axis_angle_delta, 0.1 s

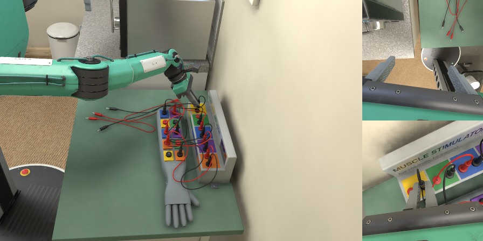R 745 198 121, 60 -1 -80, -4 -100 -2, 11. L 320 328 411, 0 0 -100, 0 -100 0, 110. Camera 731 -821 931, -2 74 -67, 99 12 10

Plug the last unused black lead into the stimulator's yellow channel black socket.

right position: 0.0 0.0 0.0; rotation: -0.26 0.88 -0.41 0.1; gripper: 0.0
left position: 0.0 0.0 0.0
